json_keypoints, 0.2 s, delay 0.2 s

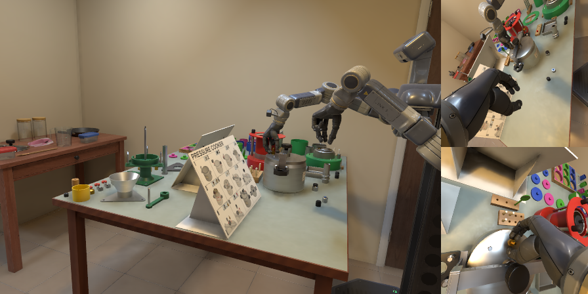R 594 12 176, -31 15 -94, 83 -44 -34, 24, tips 15 27 124, 24 66 125, 6 66 126, -10 41 59, -22 40 54. L 358 352 312, 0 0 -100, -62 79 0, 21, tips 15 -29 124, 24 -65 125, 6 -65 126, -10 -40 66, -22 -39 60. Base. Camera 369 1457 493, 32 -92 -21, -94 -33 4
{"right": {"points": [630.4, -6.8, 288.8, 575.2, 21.4, 183.7, 612.2, 2.0, 168.5], "thumb": [15.1, 26.5, 124.3], "index": [24.1, 65.9, 124.8], "middle": [6.4, 66.0, 125.8], "ring": [-9.7, 41.1, 59.2], "little": [-21.6, 40.2, 53.6]}, "left": {"points": [357.6, 351.3, 432.4, 345.6, 367.8, 312.5, 370.7, 335.8, 312.4], "thumb": [14.8, -29.1, 124.2], "index": [24.0, -64.8, 125.4], "middle": [5.8, -64.8, 125.5], "ring": [-9.8, -39.8, 65.8], "little": [-21.5, -38.6, 59.7]}, "base": [0.0, 0.0, 0.000]}

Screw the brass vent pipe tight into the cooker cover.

{"right": {"points": [632.1, 30.2, 288.0, 574.7, 7.1, 182.8, 613.6, 22.8, 167.6], "thumb": [15.6, 28.3, 124.3], "index": [23.3, 69.2, 125.1], "middle": [6.4, 65.1, 125.6], "ring": [-9.6, 40.1, 64.9], "little": [-21.3, 39.5, 59.0]}, "left": {"points": [358.3, 351.0, 432.1, 346.1, 367.8, 312.1, 371.5, 335.4, 312.0], "thumb": [14.7, -29.2, 124.3], "middle": [5.8, -64.7, 125.6], "ring": [-9.9, -40.3, 65.5], "little": [-21.1, -39.1, 59.4]}}
